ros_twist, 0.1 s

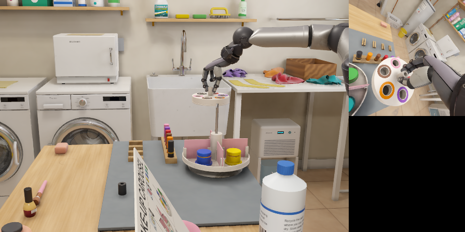R 225 -649 235, 10 5 -99, 48 -88 1, 11, tips 13 27 104, 20 51 105, 6 51 105, -9 35 47. Base. Camera 835 512 486, -37 -89 -26, -93 38 1

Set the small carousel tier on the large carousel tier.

twist: {linear: {x: 0.037, y: 0.103, z: 0.089}, angular: {x: -0.01, y: 0.00, z: 0.70}}
gripper: {position: 0.000}
thumb: {thumb_x: 0.000, thumb_y: 0.000, thumb_z: 0.000}
index: {index_x: 0.000, index_y: 0.000, index_z: 0.000}
middle: {middle_x: 0.000, middle_y: 0.000, middle_z: 0.000}
ring: {ring_x: 0.000, ring_y: 0.000, ring_z: 0.000}
cmd_vel: {linear: {x: 0.000, y: 0.000}, angular: {z: 0.00}}
